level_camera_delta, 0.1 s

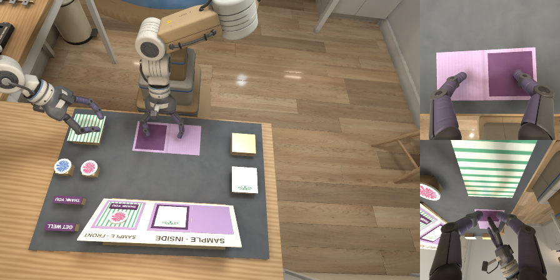R -281 630 320, 53 85 -2, 4 0 100, 25, tips 0 -21 146, 0 20 146. L -88 683 315, 2 90 -45, -100 5 4, 89, tips 0 53 146, 0 -53 147. Base. Camera 718, 9 91 40, 100 -10 0

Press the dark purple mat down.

R500500500500500500501t500500500i500501501 L506505500500500499499t500501500i500500500 B500500500
